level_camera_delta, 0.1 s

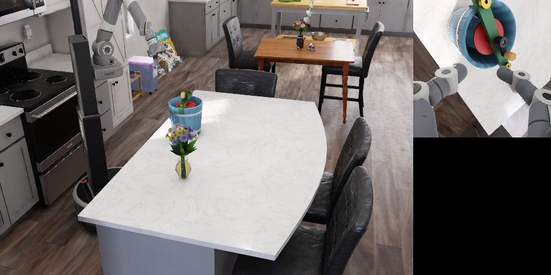R -258 861 2571, 42 85 -31, 64 -52 -57, 42, tips 0 -34 175, 30 125 157, 0 32 178, -30 124 157. Base. Camera 1234, -1 46 89, 100 1 0

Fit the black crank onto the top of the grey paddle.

done
